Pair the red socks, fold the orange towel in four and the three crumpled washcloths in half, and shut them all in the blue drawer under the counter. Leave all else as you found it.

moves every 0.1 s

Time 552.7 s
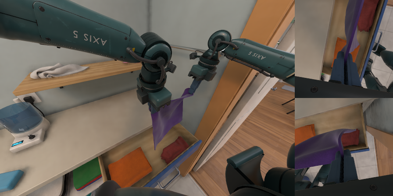C536 R552568349483598506583511555003e613536298 L505569318505597525554518418003e438495271 E481536

hold
hold
hold
hold
hold
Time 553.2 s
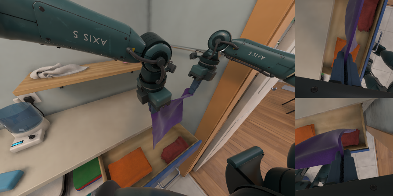C536 R552568349483598506583511555003e613536298 L505569318505597525554518418003e438495271 E481536

hold
hold
hold
hold
hold
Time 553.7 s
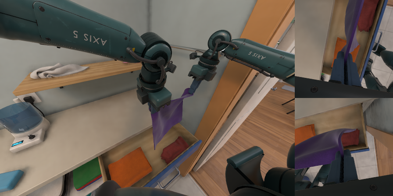C536 R552568349483598506583511555003e613536298 L505569318505597525554518418003e438495271 E481536

hold
hold
R503505501 L500504500500501499500
R503510502500501499500 L502509501501501499500
R503516502500501500500 L503515502502501498500
